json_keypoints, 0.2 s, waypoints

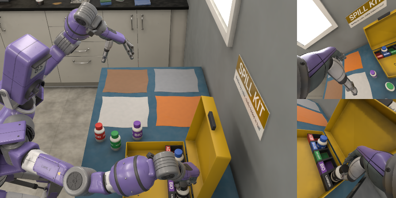R 669 -451 935, 0 0 -100, 94 34 0, 25, tips 15 25 125, 24 65 126, 6 65 125, -10 44 55. L 534 23 1213, 0 0 -100, -100 0 0, 96, tips 15 12 123, 21 -106 124, 4 -106 125, -13 -107 122. Base. Camera 377 -1040 1838, 21 76 -62, 96 -27 0
{"right": {"points": [669.3, -451.6, 1055.0, 648.0, -458.9, 934.9, 690.5, -443.5, 935.0], "thumb": [15.2, 24.6, 124.5], "index": [23.9, 65.0, 125.9], "middle": [6.4, 64.7, 124.8], "ring": [-10.1, 43.6, 55.4]}, "left": {"points": [534.0, 23.5, 1333.1, 476.0, 23.5, 1213.1, 592.0, 23.5, 1213.1], "thumb": [15.0, 12.0, 123.1], "index": [21.1, -105.7, 124.2], "middle": [4.0, -106.2, 125.3], "ring": [-12.5, -106.9, 121.5]}, "base": [0.0, 0.0, 0.000]}

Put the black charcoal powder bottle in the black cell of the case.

{"right": {"points": [669.5, -450.8, 1049.3, 655.1, -456.2, 929.4, 683.4, -445.8, 929.3], "thumb": [18.5, 47.0, 118.3], "index": [22.1, 50.9, 121.7], "middle": [6.0, 56.0, 121.3], "ring": [-10.1, 43.6, 55.3]}, "left": {"points": [533.8, 23.5, 1333.1, 475.7, 23.6, 1213.1, 591.7, 23.5, 1213.1]}}
